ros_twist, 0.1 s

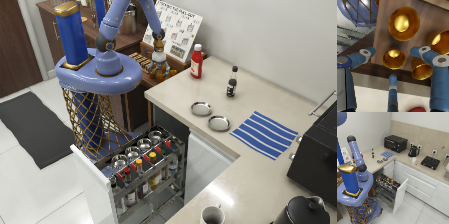R 259 232 483, 0 0 -100, 57 82 0, 74, tips 0 -45 147, 39 23 147, -39 22 147. Base. Camera 980 -1163 1480, -33 69 -65, 90 43 1

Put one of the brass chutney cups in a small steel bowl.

twist: {linear: {x: 0.030, y: 0.002, z: -0.076}, angular: {x: 0.00, y: 0.00, z: 0.00}}
gripper: {position: 0.061}
thumb: {thumb_x: 0.000, thumb_y: 0.060, thumb_z: 0.000}
index: {index_x: -0.050, index_y: -0.030, index_z: 0.000}
middle: {middle_x: 0.050, middle_y: -0.030, middle_z: 0.000}
cmd_vel: {linear: {x: 0.000, y: 0.000}, angular: {z: 0.00}}
